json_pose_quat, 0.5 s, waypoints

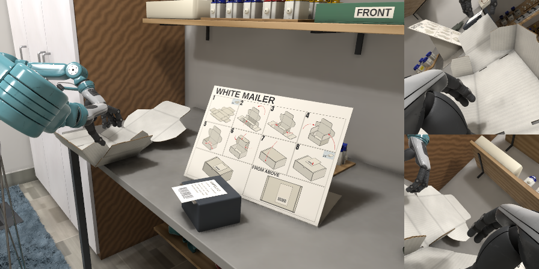R 415 -186 938, 50 16 -85, 77 35 53, 60, tips 15 10 125, 21 84 126, 4 84 126. L 497 102 875, -2 -10 -99, -34 94 -9, 64, tips 16 -8 124, 21 -85 125, 4 -88 125. Base. Camera 27 -1091 1269, 60 73 -33, 77 -63 2
{"right": {"position": [0.415, -0.186, 0.938], "rotation": [0.172, 0.526, 0.805, 0.214], "gripper": 0.060, "thumb": [0.015, 0.010, 0.125], "index": [0.021, 0.084, 0.126], "middle": [0.004, 0.084, 0.126]}, "left": {"position": [0.497, 0.102, 0.875], "rotation": [0.019, 0.170, -0.984, 0.047], "gripper": 0.064, "thumb": [0.016, -0.008, 0.124], "index": [0.021, -0.085, 0.125], "middle": [0.004, -0.088, 0.125]}, "base": [0.000, 0.000, 0.000]}

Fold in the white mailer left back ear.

{"right": {"position": [0.439, -0.153, 0.946], "rotation": [0.127, 0.379, 0.903, 0.156]}, "left": {"position": [0.505, 0.163, 0.892], "rotation": [0.073, 0.279, -0.953, 0.099], "gripper": 0.047, "thumb": [0.016, -0.016, 0.124], "index": [0.021, -0.075, 0.125], "middle": [0.004, -0.078, 0.125]}}
